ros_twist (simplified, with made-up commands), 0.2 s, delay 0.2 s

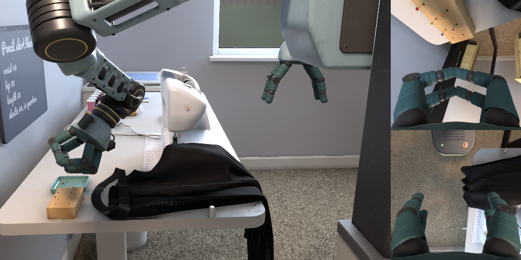R 410 22 241, 0 0 -100, 0 100 0, 112, tips 19 -66 131, 19 66 131, -19 66 131, -19 -66 131. L 280 546 112, -47 58 -67, -59 -77 -26, 0, tips 19 4 110, 19 -6 111, -19 -5 110, -19 5 110. Camera -519 335 425, 96 -8 -27, -8 -100 1

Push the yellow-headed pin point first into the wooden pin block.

right_twist: {linear: {x: 0.000, y: 0.000, z: 0.000}, angular: {x: 0.00, y: 0.00, z: 0.00}}
right_gripper: {position: 0.112}
right_thumb: {thumb_x: 0.000, thumb_y: 0.000, thumb_z: 0.000}
right_index: {index_x: 0.000, index_y: 0.000, index_z: 0.000}
right_middle: {middle_x: 0.000, middle_y: 0.000, middle_z: 0.000}
right_ring: {ring_x: 0.000, ring_y: 0.000, ring_z: 0.000}
left_twist: {linear: {x: 0.000, y: 0.001, z: -0.039}, angular: {x: -0.02, y: 0.00, z: -0.02}}
left_gripper: {position: 0.000}
left_thumb: {thumb_x: 0.000, thumb_y: 0.000, thumb_z: 0.000}
left_index: {index_x: 0.000, index_y: 0.000, index_z: 0.000}
left_middle: {middle_x: 0.000, middle_y: 0.000, middle_z: 0.000}
left_ring: {ring_x: 0.000, ring_y: 0.000, ring_z: 0.000}
